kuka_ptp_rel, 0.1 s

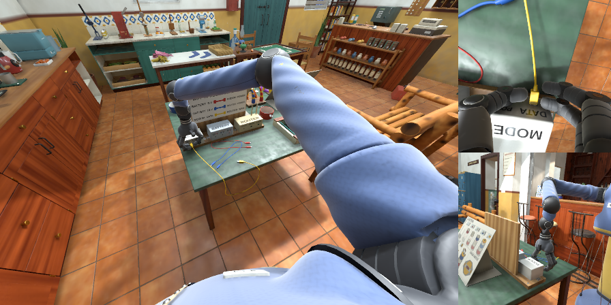R joints 96 10 -112 75 -71 11 49, 865 35 48, -1 0 -100, -30 95 0, 22, tips 0 -23 158, 15 22 160, -15 21 160. Torso joints 654. Base. Camera 137 -22 710, 67 -17 -72, -24 -97 0

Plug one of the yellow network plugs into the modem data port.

PTP_REL {A1 -0.20, A2 0.63, A3 0.39, A4 0.49, A5 0.46, A6 -0.04, A7 0.19}
GRIP(21.4)
SET_index({index_x 0.0, index_y -1.1, index_z 0.5})
SET_middle({middle_x 0.0, middle_y -1.2, middle_z 0.1})
